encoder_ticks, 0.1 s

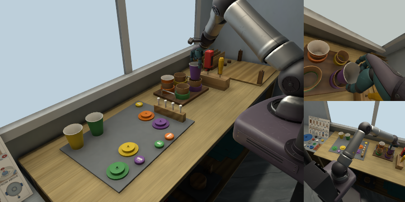R joints 0 58 -34 70 -118 -31 133, 719 -196 180, 0 -1 -100, 98 -20 0, 44, tips 15 6 124, 15 87 125, 6 44 63, -10 42 56, -22 42 51. Torso joints 732. Base. Camera -215 655 645, 76 -43 -49, -52 -85 -5
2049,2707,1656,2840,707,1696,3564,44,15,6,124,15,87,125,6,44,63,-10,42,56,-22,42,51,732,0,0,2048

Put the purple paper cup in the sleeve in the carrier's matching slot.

2055,2724,1678,2849,724,1733,3534,30,15,16,124,15,78,125,6,44,64,-10,42,57,-21,41,52,732,0,0,2048
